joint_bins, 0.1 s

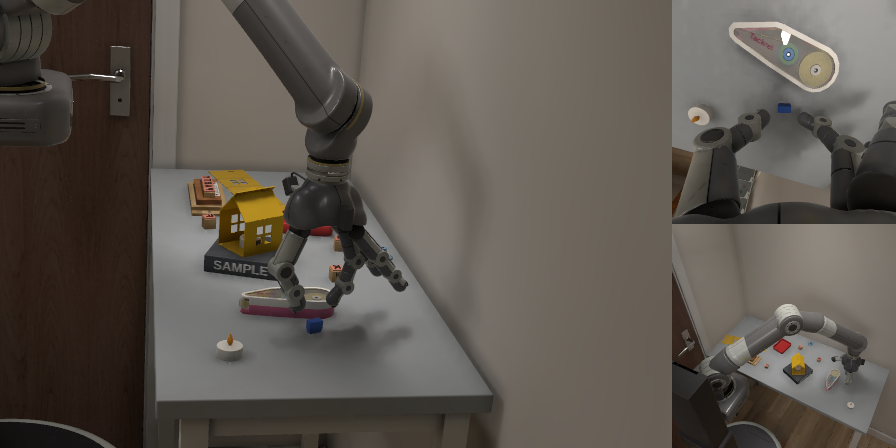R joints 44 53 -4 77 -12 60 -83, 512 -479 59, -1 1 -100, 95 31 -1, 36, tips 0 -31 176, 30 125 157, 0 29 178, -30 125 157. Torso joints 787. Camera 188 -1761 617, 25 91 -32, 97 -23 8

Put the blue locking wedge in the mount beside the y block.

128 129 128 127 128 128 128 60 128 128 128 128 128 128 128 128 128 128 128 128 128
